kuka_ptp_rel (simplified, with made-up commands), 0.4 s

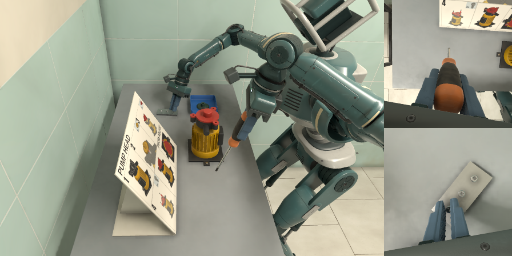R joints 78 78 -98 102 -90 47 -13, 466 -372 32, 34 25 -91, 58 -81 -1, 9. L joints 145 64 -109 108 -64 98 26, 397 291 383, 26 -9 -96, -33 -94 0, 29. Torso joints 323. Base. Camera 644 824 808, -18 -78 -59, -98 20 3

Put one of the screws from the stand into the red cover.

R: PTP_REL {A1 3.69, A2 1.47, A3 3.35, A4 5.91, A5 0.14, A6 6.85, A7 2.45}
R: GRIP(0.0)
L: GRIP(0.0)
